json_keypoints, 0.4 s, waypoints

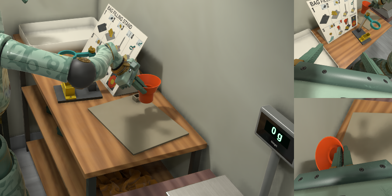R 642 -164 133, 68 -15 -72, -57 -72 -39, 6. L 309 448 308, 59 -50 -63, -67 -74 -4, 110. Camera 103 -1533 1003, 32 79 -52, 94 -33 8
{"right": {"points": [560.2, -146.5, 219.5, 649.2, -154.9, 138.4, 634.4, -173.6, 128.2]}, "left": {"points": [237.7, 507.5, 384.3, 265.1, 399.5, 305.5, 352.4, 495.6, 311.3]}}

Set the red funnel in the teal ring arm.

{"right": {"points": [484.5, -84.4, 340.4, 571.4, -76.6, 257.4, 563.2, -93.1, 249.6]}, "left": {"points": [237.6, 507.7, 384.3, 264.9, 399.7, 305.4, 352.3, 495.8, 311.3]}}
